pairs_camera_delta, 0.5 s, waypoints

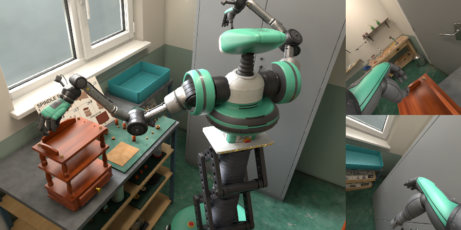R 318 -509 1707, -4 82 57, -28 -55 79, 96, tips 15 -12 123, 21 106 124, 4 106 125, -13 107 122, -28 104 102. L -475 61 1135, -20 87 45, 60 -25 76, 20, tips 16 -31 123, 23 -66 125, 5 -65 124, -10 -40 66, -22 -39 59. Base. Camera 1112, 3 -82 -57

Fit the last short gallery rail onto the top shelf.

R: position x=+0 y=+0 z=+1 | L: position x=+5 y=-91 z=+157 rotation rx=+10.1 ry=+21.6 rz=+16.9 grip=+7 thumb thumb_x=+0 thumb_y=+5 thumb_z=+2 index index_x=+0 index_y=-1 index_z=+0 middle middle_x=+1 middle_y=-3 middle_z=+2 ring ring_x=+0 ring_y=+0 ring_z=+0 little little_x=+0 little_y=+0 little_z=+0
